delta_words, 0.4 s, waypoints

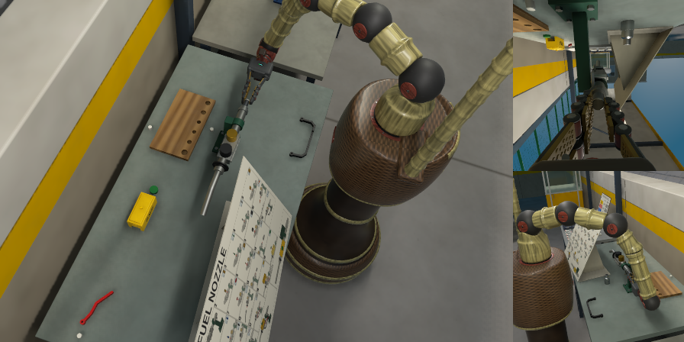R 100 1386 1016, -30 0 -95, 95 0 -30, 16. Base. Camera 1556, 8 89 45, 100 -9 0

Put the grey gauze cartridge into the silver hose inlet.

R left 2 near 5 tipaway 0 close 8 B500500500
